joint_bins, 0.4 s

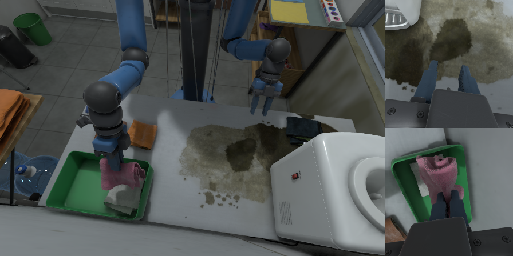R joints -9 33 91 -4 -96 -82, 692 -134 1004, 48 0 -88, 88 -1 48, 10. L joints 29 -15 142 15 -98 -23, 390 320 951, 53 0 -85, 0 -100 0, 36. Torso joints 673. Base. Camera 806 102 1540, -45 -5 -89, -15 99 2

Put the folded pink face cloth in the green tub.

137 138 111 133 134 121 18 128 128 128 128 128 128 99 128 128 128 128
